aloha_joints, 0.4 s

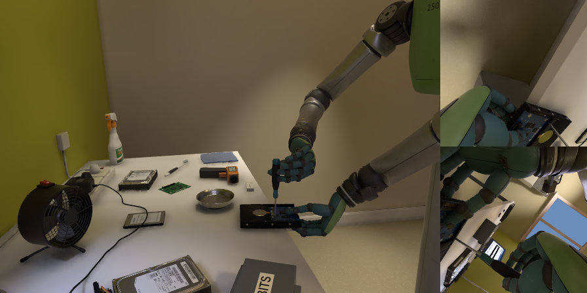R joints 31 35 -64 95 -34 1 -12, 573 -7 135, 95 28 -14, -29 95 -7, 13, tips 14 31 126, 21 59 125, 4 58 124, -12 66 122, -27 70 109. L joints 63 15 -126 87 -9 -52 -80, 527 -25 4, 84 -54 -6, -4 -18 98, 10, tips 16 -30 126, 22 -57 124, 5 -54 121, -12 -53 120, -28 -62 109. Camera 878 607 373, -25 -94 -24, -96 27 -4
[1.094, 0.257, -2.194, 1.527, -0.149, -0.900, -1.397, 0.11, 0.016, -0.030, 0.126, 0.022, -0.057, 0.124, 0.005, -0.054, 0.121, -0.012, -0.053, 0.120, -0.028, -0.062, 0.109, 0.548, 0.602, -1.126, 1.651, -0.587, 0.018, -0.202, 0.13, 0.014, 0.031, 0.126, 0.021, 0.059, 0.125, 0.004, 0.058, 0.124, -0.012, 0.066, 0.122, -0.027, 0.070, 0.109]

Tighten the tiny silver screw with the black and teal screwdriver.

[1.092, 0.255, -2.195, 1.522, -0.148, -0.900, -1.398, 0.00, 0.015, -0.052, 0.120, 0.021, -0.048, 0.121, 0.005, -0.049, 0.119, -0.012, -0.053, 0.120, -0.027, -0.063, 0.109, 0.687, 0.620, -1.166, 1.445, -0.560, 0.527, -0.186, 0.00, 0.017, 0.059, 0.115, 0.020, 0.046, 0.120, 0.005, 0.047, 0.118, -0.012, 0.065, 0.122, -0.027, 0.070, 0.109]
